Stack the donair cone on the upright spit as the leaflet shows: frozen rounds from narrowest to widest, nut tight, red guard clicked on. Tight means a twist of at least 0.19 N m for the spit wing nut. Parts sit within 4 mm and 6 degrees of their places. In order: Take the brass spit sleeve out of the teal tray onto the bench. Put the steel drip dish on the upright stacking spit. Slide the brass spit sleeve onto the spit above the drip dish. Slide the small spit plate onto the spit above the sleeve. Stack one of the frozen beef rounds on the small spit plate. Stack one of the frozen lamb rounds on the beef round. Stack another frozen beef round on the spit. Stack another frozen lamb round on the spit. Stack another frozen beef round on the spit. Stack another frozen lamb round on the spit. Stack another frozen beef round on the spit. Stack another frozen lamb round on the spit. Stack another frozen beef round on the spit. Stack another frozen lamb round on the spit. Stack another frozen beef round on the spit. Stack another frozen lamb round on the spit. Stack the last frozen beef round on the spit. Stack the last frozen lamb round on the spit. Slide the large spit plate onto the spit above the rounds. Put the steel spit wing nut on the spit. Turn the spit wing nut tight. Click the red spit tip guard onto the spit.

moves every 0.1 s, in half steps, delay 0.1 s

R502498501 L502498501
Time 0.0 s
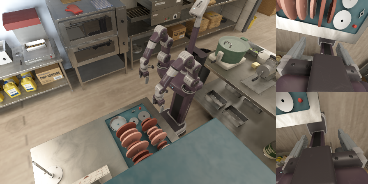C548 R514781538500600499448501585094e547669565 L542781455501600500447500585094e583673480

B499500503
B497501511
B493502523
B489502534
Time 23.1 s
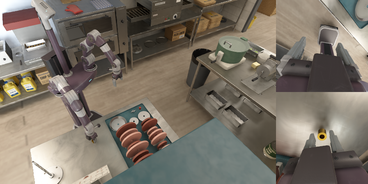C548 R402841410498600495414500550044e382724436 L452781528499600501450500414094e412673553

R504420507501500498470
R517432527500504492500
R529456548496506485500
R542484568493508479500
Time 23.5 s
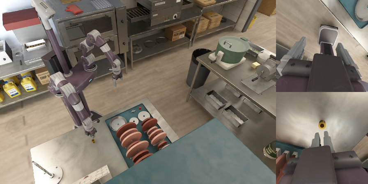C548 R405826415504600494415507552014e380709443 L452781528499600501450500414094e412673553

R548504583490510478500
R547510585490508478500
R542510582492506477500e510510562 Le502498500
R541512587494506475500e512514563
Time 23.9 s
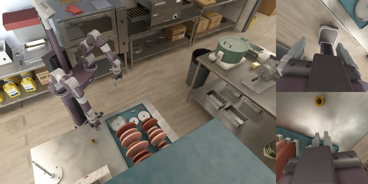C548 R415828432520597486421524556014e383708454 L453781529499600501450500414094e412673553

R543512594493504473500e525514564
R540510593491500473500e532514566
R535510586488498476500
R528508575484494479500
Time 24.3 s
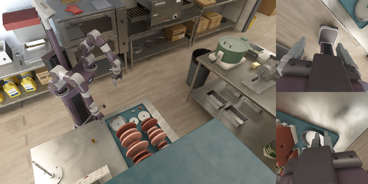C548 R423830449535592480427540555014e388710465 L452781529499600501450500414094e412673553

R521508567485492481500
R520510563483490482500
R522512562480488480500
R525524539486490485500
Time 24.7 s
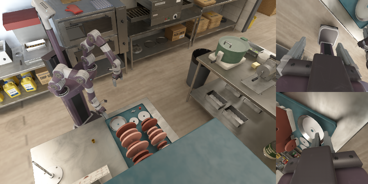C548 R429833465550581470431559543014e394718484 L453781529499600501450500414094e412673553

R526536506
R518530491
hold
hold
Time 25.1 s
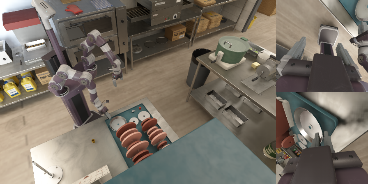C548 R433839466553579469432561540014e396725485 L453781529499600500450500414094e412673553

hold
R498498500
hold
R500500498
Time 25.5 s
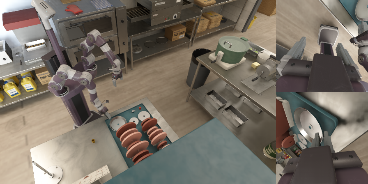C548 R433839466553579469432561540014e396725485 L453781529499600500450500414094e412673553

hold
R498500499
hold
hold
R506506499
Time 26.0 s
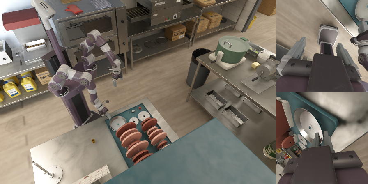C548 R433839465553579469432561540014e396725484 L453781529499600500450500414094e412673553

R513514495
R515516494500498498500
R511516495
R511514493
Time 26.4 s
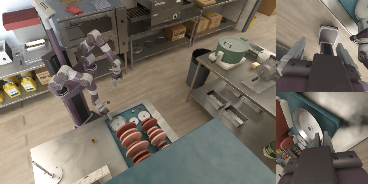C548 R436842464554579469432562539014e397729483 L453781529499600500450500414094e412673553

R509512494
R503508497
hold
hold
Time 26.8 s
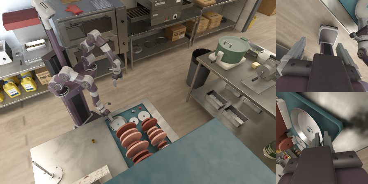C548 R438845463554579469432562539014e398731482 L453781529499600500450500414094e412673553

R498498500500500500486
hold
hold
hold
